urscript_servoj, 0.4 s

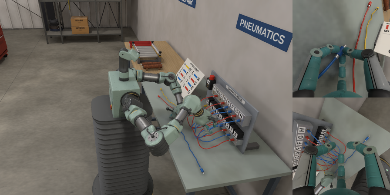R joints 145 85 -118 123 -124 95 10, 451 -432 327, 61 0 -79, -79 0 -61, 32, tips 0 -24 146, 21 12 147, -20 12 147. L joints 88 -4 -129 82 134 -127 40, 457 133 16, 1 77 -63, 1 63 77, 11, tips 0 12 142, 14 -5 144, -13 -4 144. Torso joints 399. Base. Camera -150 -1290 1112, 21 83 -52, 97 -23 4
servoj([2.5273, 1.4766, -2.0597, 2.1548, -2.1596, 1.6654, 0.1756]) # right
rq_move(198) # right
set_thumb([0.000, -0.024, 0.146]) # right
set_index([0.021, 0.012, 0.147]) # right
set_middle([-0.020, 0.012, 0.147]) # right
servoj([1.5336, -0.0731, -2.2578, 1.4243, 2.3431, -2.2094, 0.7000]) # left
rq_move(236) # left
set_thumb([0.000, 0.012, 0.142]) # left
set_index([0.014, -0.005, 0.144]) # left
set_middle([-0.013, -0.004, 0.144]) # left
set_torso([0.399])
set_base([0.000, 0.000, 0.0000])

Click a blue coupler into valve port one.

rq_move(199) # right
set_thumb([0.000, -0.024, 0.147]) # right
servoj([1.5525, -0.0712, -2.2575, 1.4407, 2.3572, -2.2105, 0.7038]) # left
rq_move(255) # left
set_thumb([0.000, 0.008, 0.140]) # left
set_index([-0.001, 0.001, 0.136]) # left
set_middle([0.000, 0.000, 0.137]) # left
set_base([0.000, 0.000, 0.0002])
